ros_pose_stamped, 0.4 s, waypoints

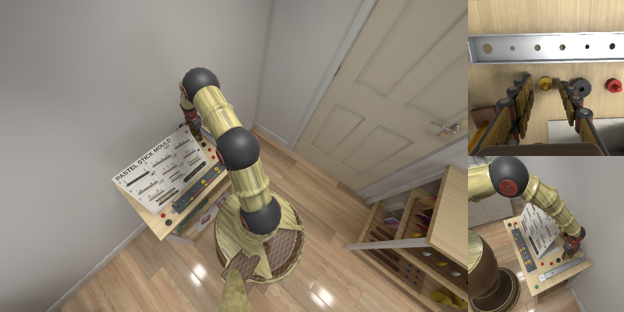R 656 -212 844, -1 0 -100, -100 -1 1, 39. Base. Camera 24 139 1754, 33 -38 -86, -75 -67 0
pose: {position: {x: 0.6562, y: -0.2120, z: 0.8435}, orientation: {x: 0.709, y: -0.705, z: -0.002, w: 0.004}}
gripper: {position: 0.0391}
base: {forward: 0.0000, left: 0.0000, turn_left: 0.000}

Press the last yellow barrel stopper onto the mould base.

pose: {position: {x: 0.6568, y: -0.2122, z: 0.8225}, orientation: {x: 0.708, y: -0.706, z: -0.001, w: 0.003}}
base: {forward: 0.0000, left: -0.0003, turn_left: 0.000}
